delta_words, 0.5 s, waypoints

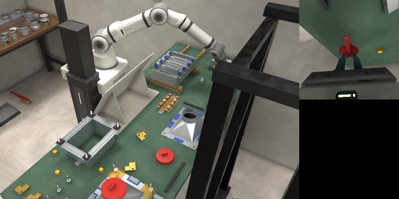R 465 974 1433, 43 86 28, -65 7 76, 22. Base. Camera 1051, -1 64 77, 100 1 0

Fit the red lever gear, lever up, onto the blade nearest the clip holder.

R left 119 up 111 away 82 tipnear 13 ccw 10 tipright 13 close 22 B500500500
